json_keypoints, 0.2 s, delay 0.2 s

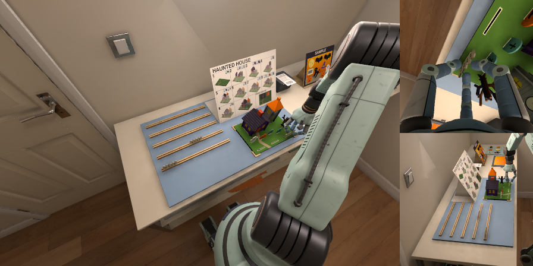R 237 -454 67, -4 3 -100, 100 1 -4, 20, tips 0 -19 147, 15 9 146, -16 9 146. Base. Camera 37 177 709, 51 -26 -82, -45 -89 0
{"arm": {"points": [241.5, -458.2, 187.1, 216.6, -454.4, 68.1, 257.0, -454.2, 66.5], "thumb": [0.0, -19.1, 146.8], "index": [14.7, 9.5, 145.9], "middle": [-15.6, 9.3, 146.2]}, "base": [0.0, 0.0, 0.000]}

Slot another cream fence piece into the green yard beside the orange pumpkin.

{"arm": {"points": [244.9, -388.9, 212.3, 220.5, -385.6, 93.0, 261.9, -385.4, 91.8], "thumb": [0.0, -18.6, 147.0], "index": [15.9, 9.6, 147.0], "middle": [-16.5, 9.6, 146.4]}}
